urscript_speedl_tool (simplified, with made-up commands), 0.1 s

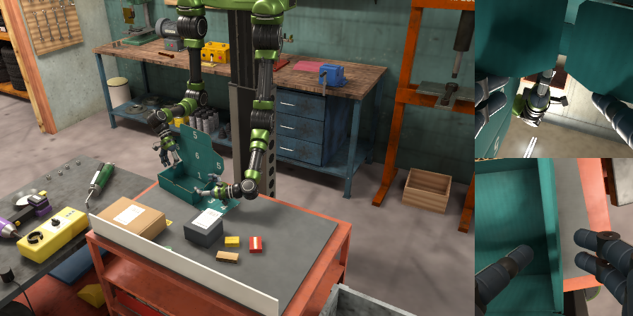R -375 1048 1693, -2 99 -10, -74 5 67, 36, tips 0 -27 145, 12 26 146, -12 26 147. L -201 1055 1530, -73 10 68, -67 11 -74, 75, tips 0 43 146, 12 -47 147, -12 -50 147. Base. Camera 1968, -2 52 86, 100 4 0

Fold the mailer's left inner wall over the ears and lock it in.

right: speedl(in_tool([0.002, 0.096, 0.003, 0.03, -0.08, -0.01]), a=5)
right: rq_move(182)
right: set_thumb([0.000, 0.000, 0.000])
right: set_index([0.000, 0.000, 0.000])
right: set_middle([0.000, 0.000, 0.000])
left: speedl(in_tool([0.000, 0.000, 0.000, 0.00, 0.00, 0.00]), a=5)
left: rq_move(82)
left: set_thumb([0.000, 0.000, 0.000])
left: set_index([0.000, 0.000, 0.000])
left: set_middle([0.000, 0.000, 0.000])
set_base([0.000, 0.000, 0.00])
